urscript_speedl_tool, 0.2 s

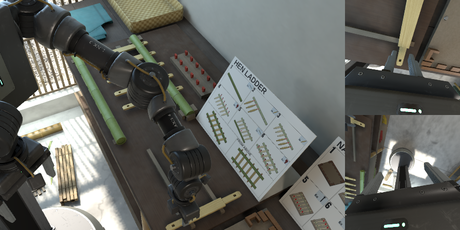R -295 669 388, 0 100 0, -48 0 -88, 110. L 34 1025 513, -1 100 0, 46 1 -89, 32. Base. Camera 1092, 0 74 67, 100 0 0

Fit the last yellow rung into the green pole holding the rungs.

speedl(in_tool([0.000, 0.000, 0.000, 0.00, 0.00, 0.00]), a=5) # right
rq_move(0) # right
speedl(in_tool([0.001, 0.000, 0.030, 0.00, 0.00, 0.00]), a=5) # left
rq_move(181) # left
set_base([0.000, 0.000, 0.00])
